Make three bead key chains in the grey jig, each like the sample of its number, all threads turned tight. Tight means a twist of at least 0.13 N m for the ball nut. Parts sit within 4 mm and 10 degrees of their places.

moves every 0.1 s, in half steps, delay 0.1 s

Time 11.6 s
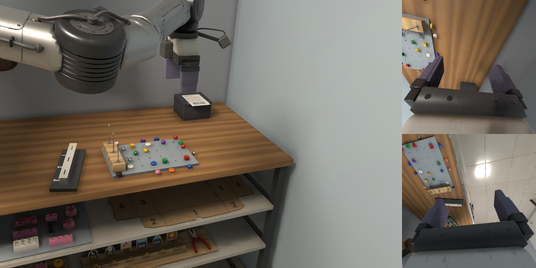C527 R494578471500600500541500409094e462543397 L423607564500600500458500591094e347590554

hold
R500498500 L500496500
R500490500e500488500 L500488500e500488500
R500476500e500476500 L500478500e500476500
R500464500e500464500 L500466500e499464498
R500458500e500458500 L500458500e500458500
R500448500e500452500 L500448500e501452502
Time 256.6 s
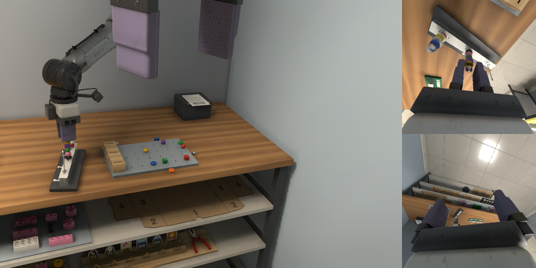C527 R500528338500600500438500421094e419493332 L417631492500600500572500431021e448547558

L500500500500390500500
L500500500500390500500
L500500498500390500500
L500500500500390500500e418486506
L500500500500392500500
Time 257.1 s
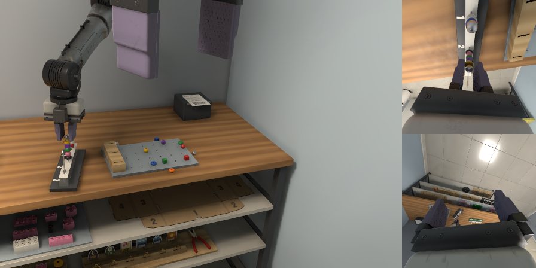C527 R500528338500600500438500421094e419493332 L417631492500600500597500522021e428544562

L500498500500392500500
L498498500500390500500
L500500498500390500500
L500500500502390500500e397480468
L500500500502392500500
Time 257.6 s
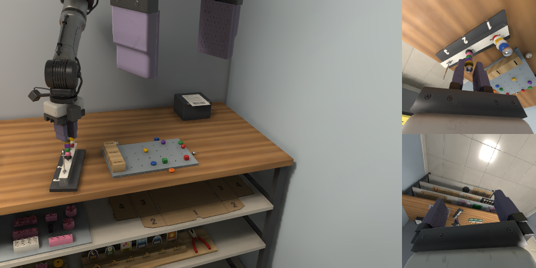C527 R500528338500600500438500421094e419493332 L417631492500600500535501593021e402538558

L500500500500392498500
L498500500500418498500
L498500500500460500500
hold
hold
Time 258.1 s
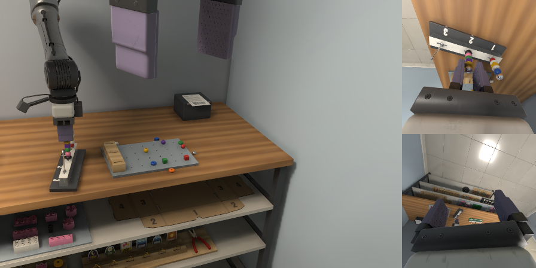C527 R500528338500600500438500421094e419493332 L417631492500600500470500595021e387535550

hold
hold
L500500500500500500479
hold
hold
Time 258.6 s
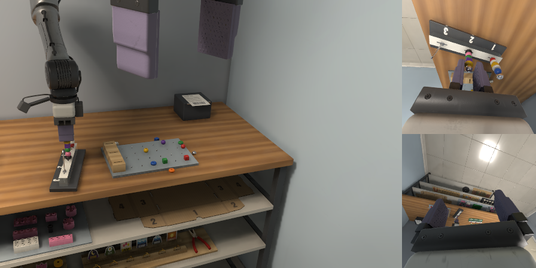C527 R500528338500600500438500421094e419493332 L417631492500600500470500595017e387535550

hold
hold
hold
L500500500500510500500
L502500498500548500500e549512530
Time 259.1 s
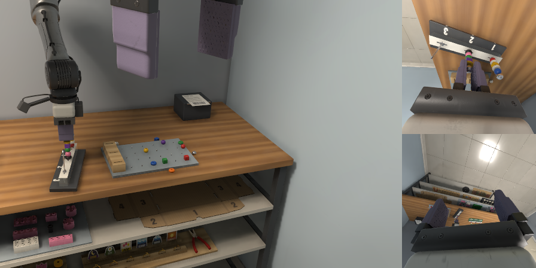C527 R500528338500600500438500421094e419493332 L417631492500600500472500596013e387535550

L502500498500586500500
L502500500500606500500
L500500500498610500500e610522544
L500500500498610500500
L500500500500610500500
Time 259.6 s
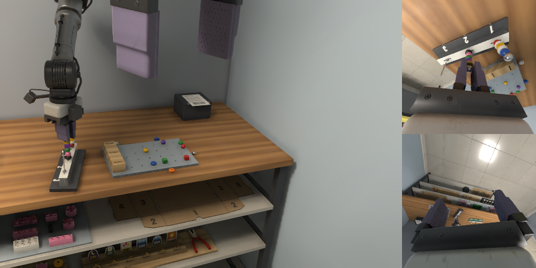C527 R500528338500600500438500421094e419493332 L417631492500600500557500582013e412540561

L500500498500610500500
L500500498500610500500
L500500500498608500500
L500500500498608502500
L500500498500610502500
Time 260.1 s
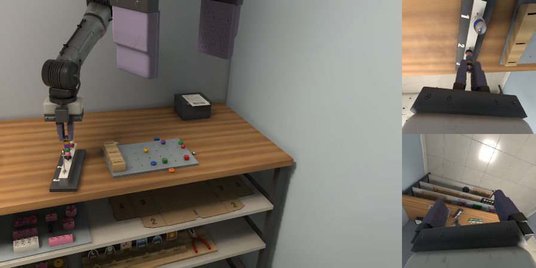C527 R500528338500600500438500421094e419493332 L417631492500600499600500499013e435545561

L500500498500610500500
L500500498500610500500
L500500500500608500500e574512474
L500500500500608500500
L500500500500610500500
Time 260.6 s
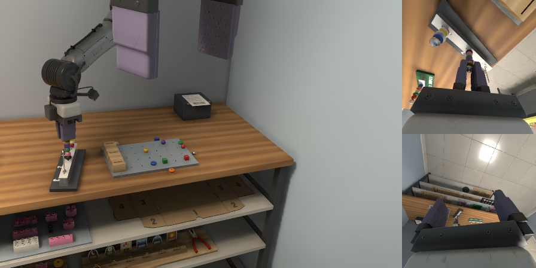C527 R500528338500600500438500421094e419493332 L417631492500600500555500416013e454548555

L500500500500610500500
L500500498500610500500
L500500498500610502500
L500500498500608502500
L500500500500610500500
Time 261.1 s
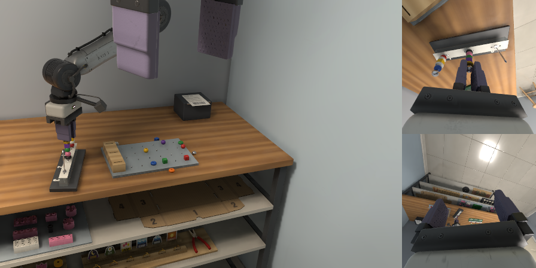C527 R500528338500600500438500421094e419493332 L417631492500600500461500408013e468550546

L498500500498610500500
L498500500500610500500
L500500498500610502500
L500500498500608502500
L500500500500608500500
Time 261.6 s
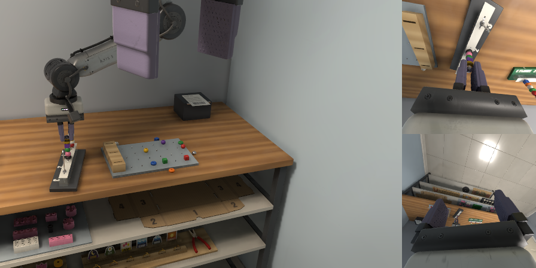C527 R500528338500600500438500421094e419493332 L417631492500600500402500481013e480551533

L498500500500610500500
L498500498500610500500
L500500498500610502500
L500500500500610502500
L500500500500610500500
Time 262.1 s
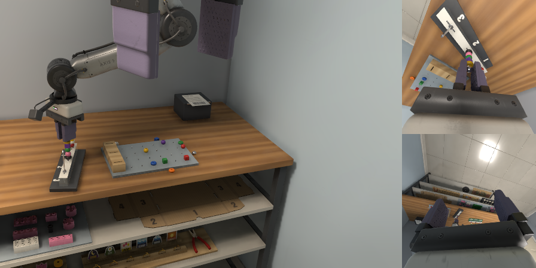C527 R500528338500600500438500421094e419493332 L417631492500600500430500571013e489552514

L500500500500600500500
L500500500502560500500
L500500500502522500500
hold
hold
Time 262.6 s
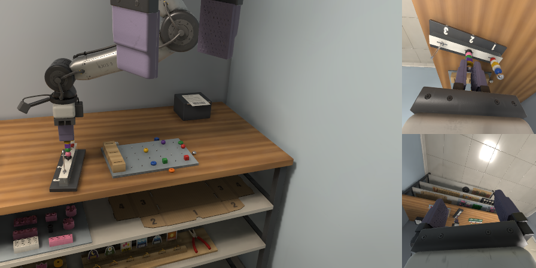C527 R500528338500600500438500421094e419493332 L417631492500600500470500595013e491552502

L500500500500500500510
L500500500500500500508
hold
hold
L500500500500490500500
L500500500500452500500
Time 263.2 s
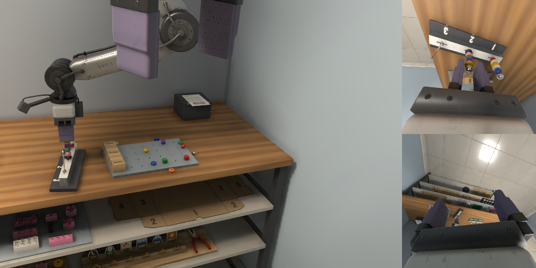C527 R500528338500600500438500421094e419493332 L417631492500600500470500595021e491552503

L498500500500412500500
L498500502500392500500
L500500500500390500500
L502500500500392500500
L500500500500390500500
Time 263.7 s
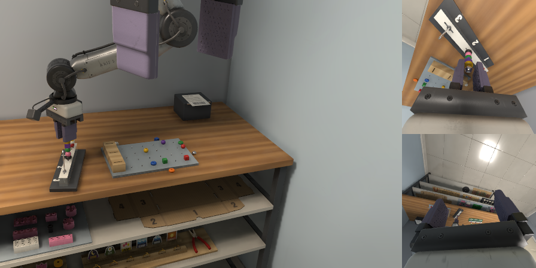C527 R500528338500600500438500421094e419493332 L417631492500600501410499544021e485552523

L500500500498390500500
L500500500498390498500
L500500500500392498500
L498500500500392500500
L500500500500390500500
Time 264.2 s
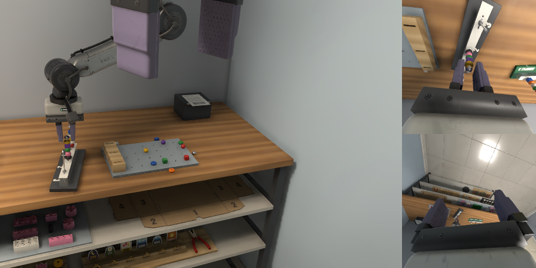C527 R500528338500600500438500421094e419493332 L417631492500600500413500450021e475551539

L500500500500390500500
L500500500500390500500
L500500500500390500500
L500500500500390500500
L498500500500390500500
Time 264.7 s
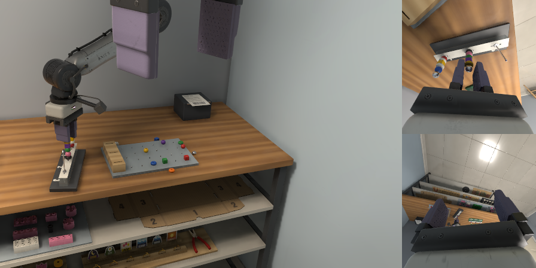C527 R500528338500600500438500421094e419493332 L417631492499600500494500400021e462549551

L498500500500392498500
L500500500500392498500
L500500498500390500500
L500500500500390500500e440490525
L500498500500390500500
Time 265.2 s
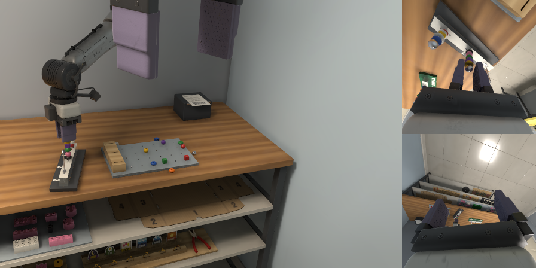C527 R500528338500600500438500421094e419493332 L417631492499600500579501439021e446547558

L500498500500390500500
L500500500500392500500
L498502500500392498500
L498500500500390498500
L500500500500390500500
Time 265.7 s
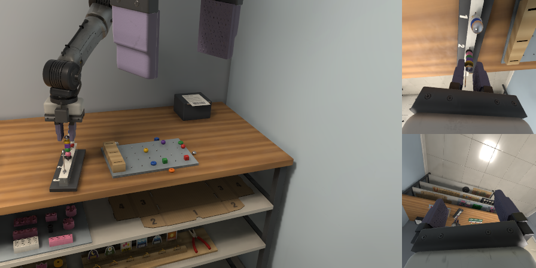C527 R500528338500600500438500421094e419493332 L417631492500600500595500532021e425543562

L500500498500390500500e409482491
L500500498500392500500
L500500498500392500500
L500500500500390500500
L500500500500390500500
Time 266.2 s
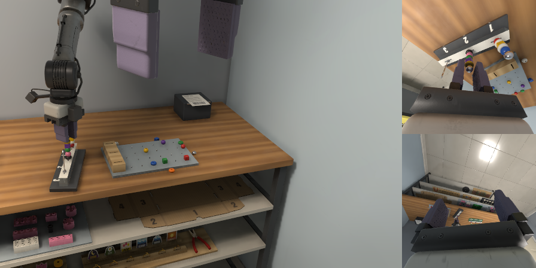C527 R500528338500600500438500421094e419493332 L417631492500600500535500594021e405539559

L500498500502402500500
L500498500502440498500e445488466
L500500500500478498500
hold
hold
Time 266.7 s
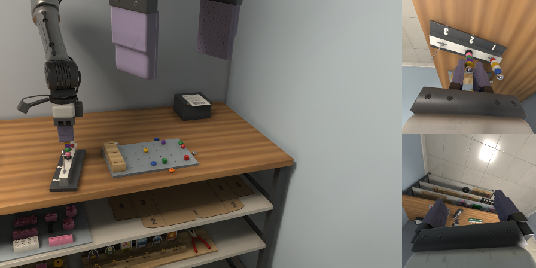C527 R500528338500600500438500421094e419493332 L417631492500600500469500595021e387535550

L500500498500500500479
hold
hold
hold
hold
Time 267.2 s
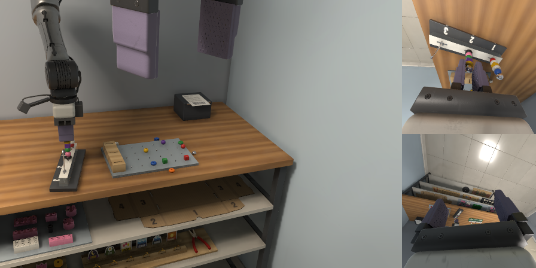C527 R500528338500600500438500421094e419493332 L417631492500600500469500595013e387535550

hold
L500500500500512500500
L500500500500550500500
L500500500500590500500
L500500500500610500500
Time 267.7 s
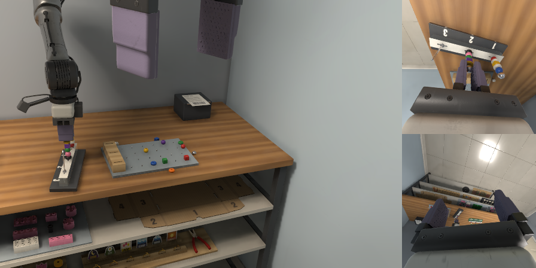C527 R500528338500600500438500421094e419493332 L417631492500600500492500600013e395537555

L500500500500614500500e614524543
L500500500500612500500
L502500500500612502500
L500500498500612502500
L500500498500614500500
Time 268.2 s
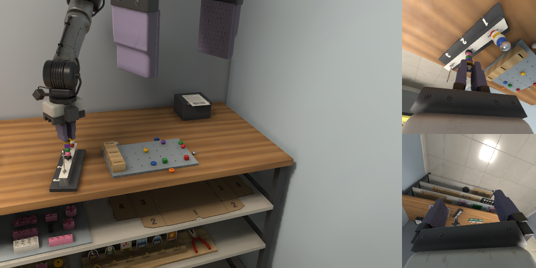C527 R500528338500600500438500421094e419493332 L417631492500600500580500560013e423543562

L500500500498614500500
L500500500498614502500
L500500500500612502500
L500500498500612500500
L500500498500612500500
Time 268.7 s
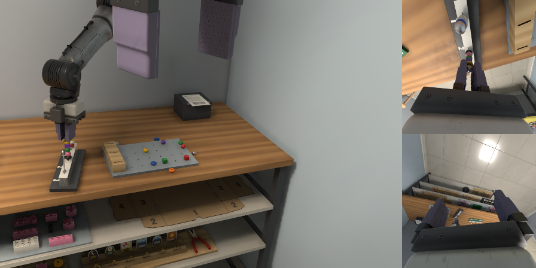C527 R500528338500600500438500421094e419493332 L417631492500600500593500463013e445547559

L500500500500614500500
L500500498500614500500e572512466
L500500500500614500500
L500500500500612502500
L498500500500612502500
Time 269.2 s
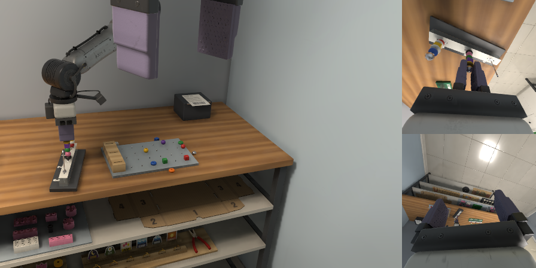C527 R500528338500600500438500421094e419493332 L417631492500600500518500402013e462549551

L498500500500614500500
L498500498500614500500
L500500498500614500500
L500500498500612502500
L500500500500612502500
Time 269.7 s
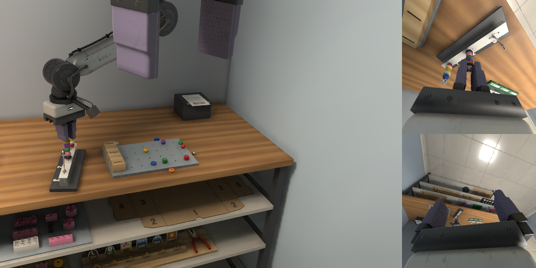C527 R500528338500600500438500421094e419493332 L417631492500600500426500433013e475551539

L500500500500614500500
L498500500500614500500
L498500500500612500500
L500500500500612500500
L500500498502604500500
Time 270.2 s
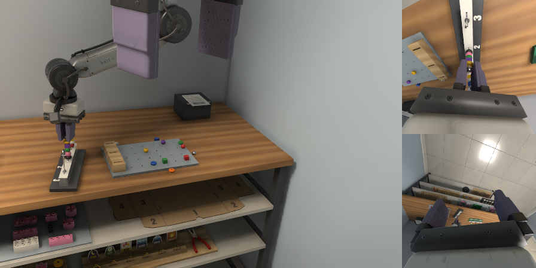C527 R500528338500600500438500421094e419493332 L417631492500600500404501527013e485552523

L500500498502564502500
L500500500500524502500
L500500502
hold
hold
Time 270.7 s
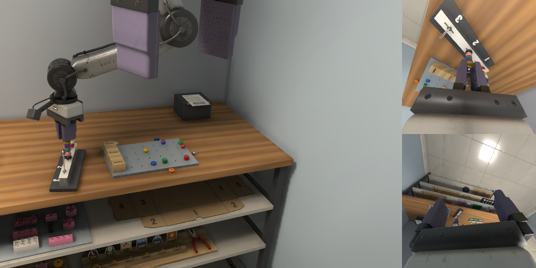C527 R500528338500600500438500421094e419493332 L417631492500600500421500562013e488552517

L500500500500500500510
L500500500500500500508
hold
hold
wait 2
L500500500500490500500
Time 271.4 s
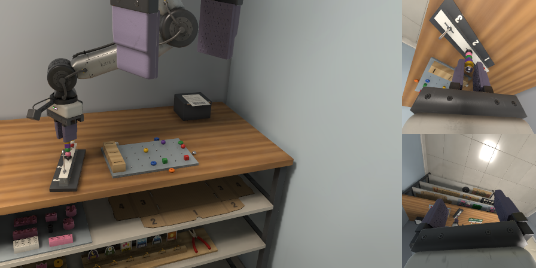C527 R500528338500600500438500421094e419493332 L417631492500600500421500562021e488552517

L500500500500452500500
L498500500500412500500
L498500502500394500500
L500500500500390500500
L502500500500390500500
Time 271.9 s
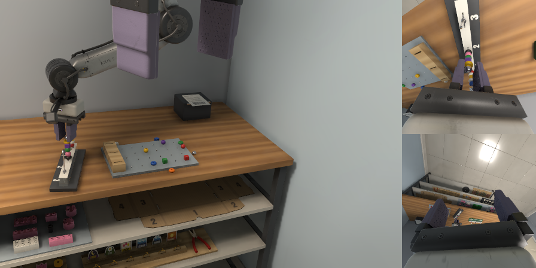C527 R500528338500600500438500421094e419493332 L417631492500600500400500495021e481552531

L500500500500390500500
L498500500500392500500
L500500500500392500500
L500500500500390500500
L500500500500390500500
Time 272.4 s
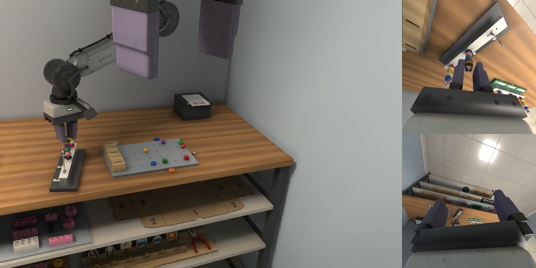C527 R500528338500600500438500421094e419493332 L417631492499600500448500414021e470551545

L498500500500390500500
L500500500500390498500
L500500500500390500500
L500500500500390500500e450492530
L500500500500390500500
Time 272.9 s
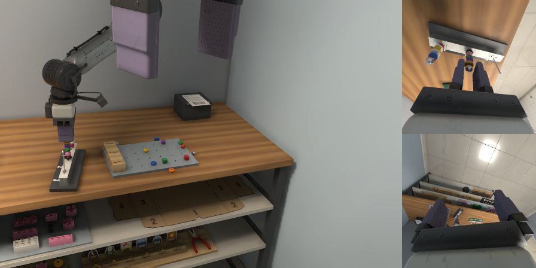C527 R500528338500600500438500421094e419493332 L417631492499600500543500410021e456549554

L500500498500392500500
L498500500500392500500
L500500500500390500500
L500498500500390500500
L500498500500400500500
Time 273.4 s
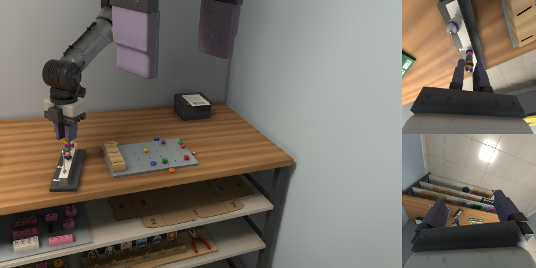C527 R500528338500600500438500421094e419493332 L417631492499600500599501485021e439546561

L500500500500438498500
hold
hold
hold
L498500500500500500479
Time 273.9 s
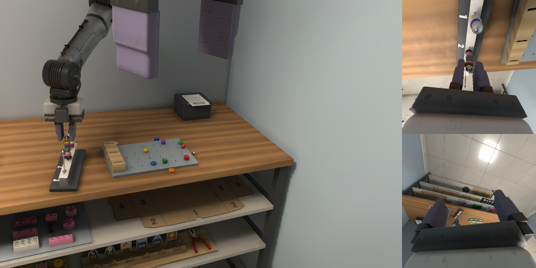C527 R500528338500600500438500421094e419493332 L417631492500600499599500513021e433544562

hold
hold
hold
hold
hold
L500500500500506500500
